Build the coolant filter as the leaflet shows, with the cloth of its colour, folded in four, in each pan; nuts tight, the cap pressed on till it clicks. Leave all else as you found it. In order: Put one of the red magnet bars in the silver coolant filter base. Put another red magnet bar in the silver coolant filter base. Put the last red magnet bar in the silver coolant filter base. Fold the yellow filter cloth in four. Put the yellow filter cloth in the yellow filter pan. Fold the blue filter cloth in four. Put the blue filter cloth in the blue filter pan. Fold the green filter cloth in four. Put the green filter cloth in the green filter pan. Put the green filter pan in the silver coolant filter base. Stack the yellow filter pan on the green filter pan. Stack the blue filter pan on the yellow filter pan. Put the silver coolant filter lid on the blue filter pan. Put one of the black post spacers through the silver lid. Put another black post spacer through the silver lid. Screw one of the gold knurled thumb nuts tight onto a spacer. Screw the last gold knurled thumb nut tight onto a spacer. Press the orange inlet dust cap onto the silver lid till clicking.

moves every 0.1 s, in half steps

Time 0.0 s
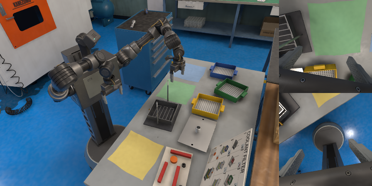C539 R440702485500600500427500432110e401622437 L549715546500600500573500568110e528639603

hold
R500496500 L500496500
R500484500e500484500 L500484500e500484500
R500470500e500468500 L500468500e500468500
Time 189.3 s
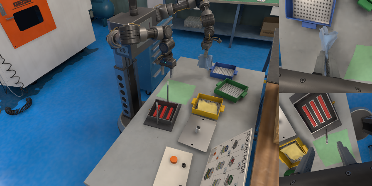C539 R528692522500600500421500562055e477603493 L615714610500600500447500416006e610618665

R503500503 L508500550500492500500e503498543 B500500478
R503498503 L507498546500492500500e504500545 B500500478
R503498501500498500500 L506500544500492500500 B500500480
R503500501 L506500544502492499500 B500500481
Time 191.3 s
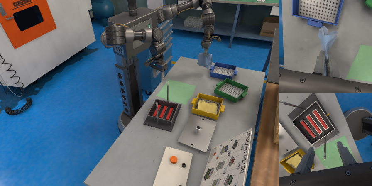C539 R513692515500600500430500571055e459603494 L616714616500600500449500414006e617620671

hold
hold
hold
hold
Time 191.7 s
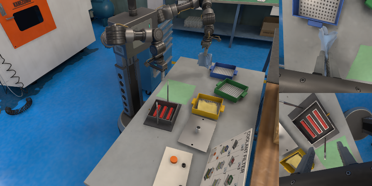C539 R514692515500600500430500571055e459603495 L616714616500600500449500414006e617620671

L512500498
L526502496
L539504492
L547504489
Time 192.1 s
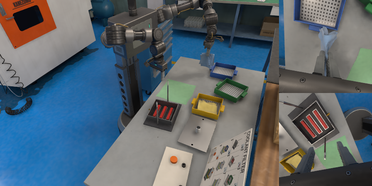C539 R514692515500600500430500571055e459603495 L622714615500600500449500414006e618621671

L555504489
L558504490
L560504489499498498500
L561502487
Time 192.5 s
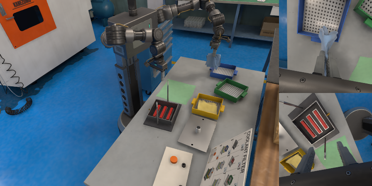C539 R514692515500600500430500571055e459603495 L634715612500600500450500413006e618622667

L563504486
L563504486
L560504489e502516466
L555502489e502520466
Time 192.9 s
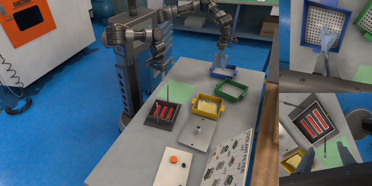C539 R514692515500600500430500571055e459603495 L646716610500600500450500413006e618624660

L548504491500498500500e500516466
L542504493
L534502493
L523500495
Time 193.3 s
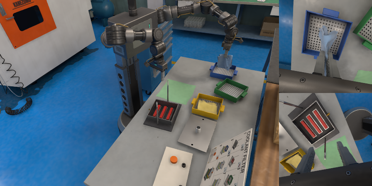C539 R514692515500600500430500571055e459603495 L655717608499600500451500413006e618627654

L511500496
hold
L501500502499500498500
hold
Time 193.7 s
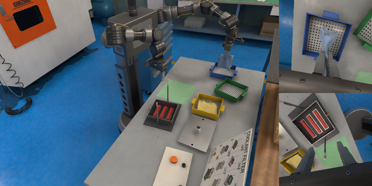C539 R514692515500600500430500571055e459603495 L656717608500600500451500413006e618627652

L500498500
hold
hold
hold
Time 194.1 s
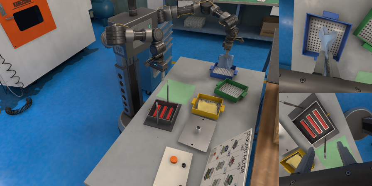C539 R514692515500600500430500571055e459603495 L656717608500600500451500413006e618627653

L499500498
hold
hold
hold
hold
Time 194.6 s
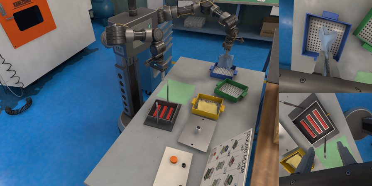C539 R514692515500600500430500571055e459603495 L656717608500600500451500413006e618627652

hold
hold
L493502490
L486506477
L481510468
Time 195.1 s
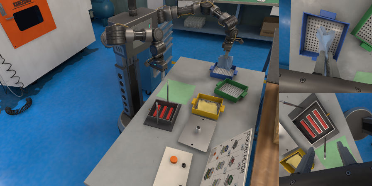C539 R514692516500600500430500571055e459603495 L655717605500600500451500413006e618628651

L481514466
L482520470
L486526475
L491528484
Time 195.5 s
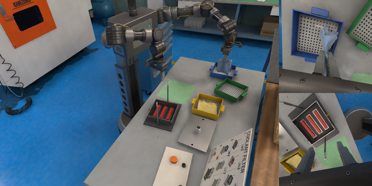C539 R514692515500600500430500571055e459603495 L651722599500600500451500413006e617630646

L495530491
L497528499
L500526500498500501500
L501526502497500503500
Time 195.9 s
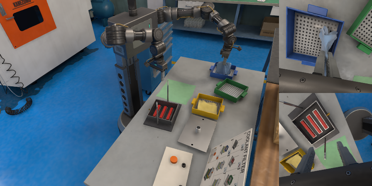C539 R514692515500600500430500571055e459603495 L651728598500600499451499413006e617634645

L501526504497500503500
L505524509495500504500
L507520515492500502500e507524527
L510514518490500503500
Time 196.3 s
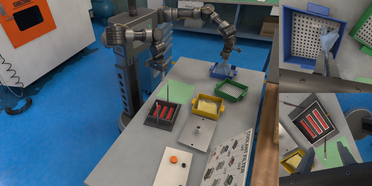C539 R514692515500600500430500571055e459603495 L652732600498600496451495413006e618638648

L511514520491500505500
L510512518489500506500
L510514518491500505500
L510518518491500505500
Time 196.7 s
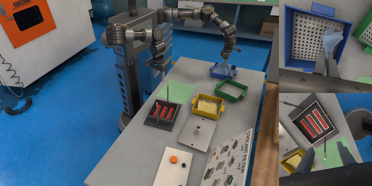C539 R514692515500600500430500571055e459603495 L654736604494599488451487414006e620641654

L510520518489500506500
L510520518487500506500
L508520518488500508500
L510520518489500506500
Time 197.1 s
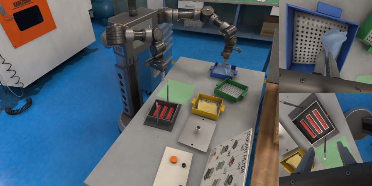C539 R514692516500600500430500571055e459603495 L656740608489597480452477415006e620645659

L509522516489500506500
L509520516489500506500
L507520517489500506500
L509520516491500505500
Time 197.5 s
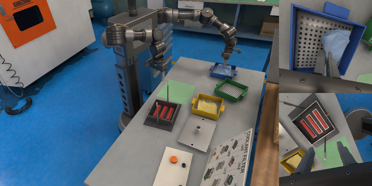C539 R514692515500600500430500571055e459603495 L658744611485595473453469417006e620650662

L509520516491500505500
L506520513493500504500
L506520513493500504500
L508520512493500504500
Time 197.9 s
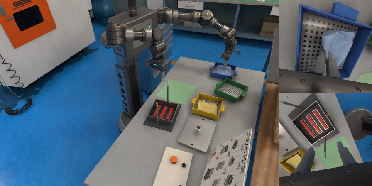C539 R514692515500600500430500571055e459603495 L660748613482593468454464419006e620654662

L509520514493500504500
L506518513492500502500
L506516513494500502500
L504510507496500501500
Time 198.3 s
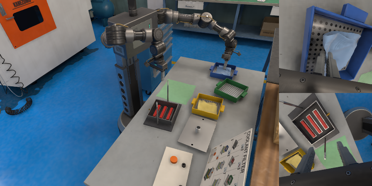C539 R514692515500600500430500571055e459603495 L661752617480591464455458421006e619658663

hold
hold
hold
L500498500500500500507
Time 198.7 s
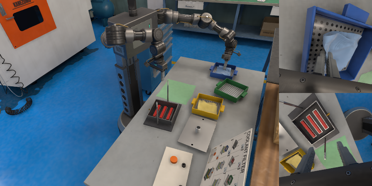C539 R514692515500600500430500571055e459603495 L661753616479591463455458421006e619659662

hold
hold
hold
L500498500500500500507
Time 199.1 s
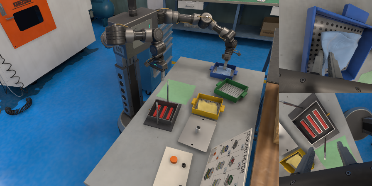C539 R514692515500600500430500571055e459603495 L661753617479591463455458421019e619659662

hold
L498496501
L499486503504500499500
L501474504507500496500
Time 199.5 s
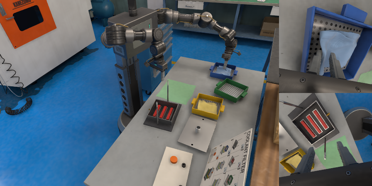C539 R514692515500600500430500571055e459603495 L661751617480591465455460420020e619658663

L504468505511500494500
L504468507511500494500
L504472505511500494500
L502478508509500495500
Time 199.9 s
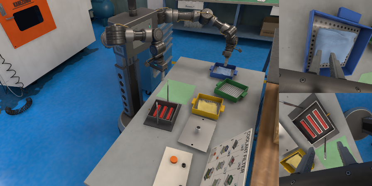C539 R514692515500600500430500571055e459603495 L662745618484594471454466418020e620652664

L501488504505500496500
L501494502
hold
hold
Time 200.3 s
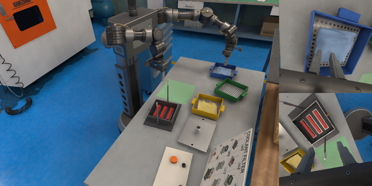C539 R514692515500600500430500571055e459603495 L662743618485595473453469417020e620650664

R503500503 L494492496506500498503
R508500506500498500500 L489482491511500494509
R513500506500496500500 L485468486516500491500
R513500508500494500500 L481460485522500489517
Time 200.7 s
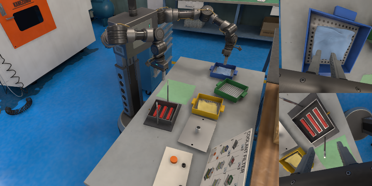C539 R516692517500600500428500570055e461603495 L660739616490598481452478415030e621646664

R519500513500494500500 L472448479527500485500
R522500516500492500500 L464446472529500484503
R524500517500492500500 L445456461524498488500
R523502520500490500500 L427472450515494493500
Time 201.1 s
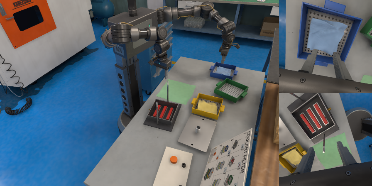C539 R520692519500600500425500566055e466603497 L653730611498600497452497413040e620637658

R519502521500492500500 L413488450507484496500
R513500521500492500500 L406496457502472499500e498494488
R507498517500494500500 L407500467501466502500
R504498513499496498500 L412500476501464502500
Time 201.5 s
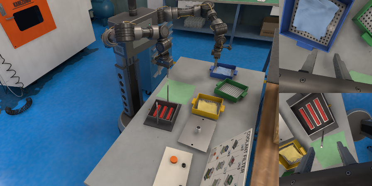C539 R523692524499600500421500562055e470603499 L632728601500600500470500405040e619635656

R504500511499496498500 L418502480500462500500
R504500511500496500500 L422500481498462501500
R504500511500496500500 L426500484499462503500e498498488
R504500511500496500500 L429502487501462502500e495486477
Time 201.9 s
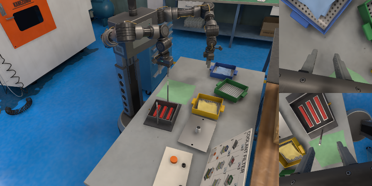C539 R524692526500600499419500559055e471602500 L616729597500600500497500400040e619636654

R503500510 L431500487501462502500e493486471
R503500510500498500500 L431500487500462500500e496502476
R505500509500496500500 L431500487500462500500e496506474
R508500512 L431502487501464502500
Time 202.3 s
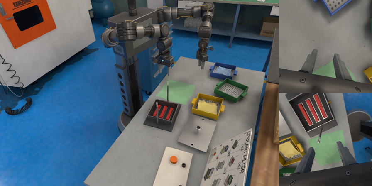C539 R524692528500600500418500557055e473602501 L602729595501600500524500403040e618635648

R511500513500496500500 L432502486501464502500
R513498513500496500500 L431502482500462500500
R515500514502494499500 L431508480500462500500e487494452
R518502517 L433514482500462500503e483490447
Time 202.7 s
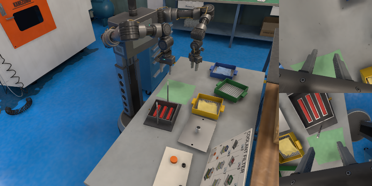C539 R528692531500600500416500555055e476602502 L588730591500600500548500413040e616636640

R519502519500496500500 L436520483501462502500e481506447
R521504520500494500500 L438528482501464502506e482526449
R526504521500494500500 L440536484500464500500e482532449
R526506523500496500497 L443538485500464500503
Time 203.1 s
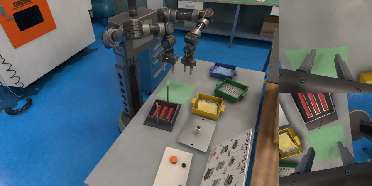C539 R532693535500600500415500552055e481603505 L576735588500600500567500426046e612640628

R526506523500496500500 L444540484500464500500
R524506522500496500500 L450540487500466500500
R521504519500496500500 L459534490500472500500
R518504515 L468528491500478500503
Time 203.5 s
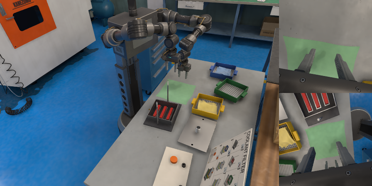C539 R537694540499600500413500549052e487604509 L565744585500600501584500446052e607647619

R514502512499498498500 L477520495498484501500
R509502508 L484514497498490501500
hold
L497502499500498500500
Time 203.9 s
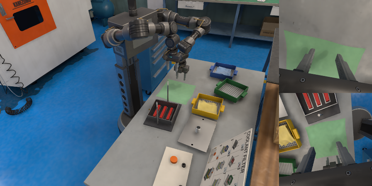C539 R539694541500600500413500549052e489604511 L562747584500600500587500451052e606651617

hold
hold
L500514500
L500528500
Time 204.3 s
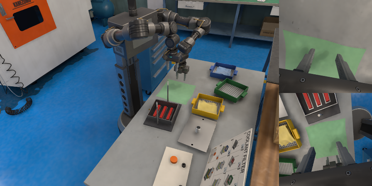C539 R539694541500600500413500549052e489604510 L562749584500600500588500452052e606652617

L501536502
L500536500
L500532500
L500526500
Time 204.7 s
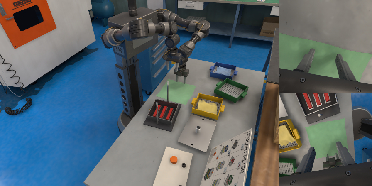C539 R539694541500600500413500549052e489604510 L563756584500600500588500452052e605658617

L500518500
L500512500
L498510501
L498510501
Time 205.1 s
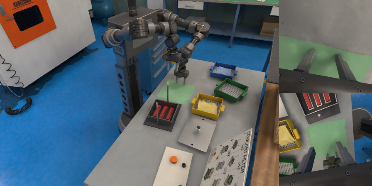C539 R539694541500600500413500549052e489604510 L563758584500600500588500452052e604660617

hold
L500502500
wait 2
L500502500500500500493
L501500502500500500490
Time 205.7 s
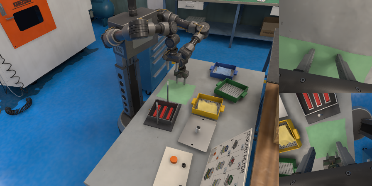C539 R539694541500600500413500549052e489604510 L563759584500600500588500452050e604661617

L501500504500500500490
L503502503500500500490
hold
L501500502500500500494
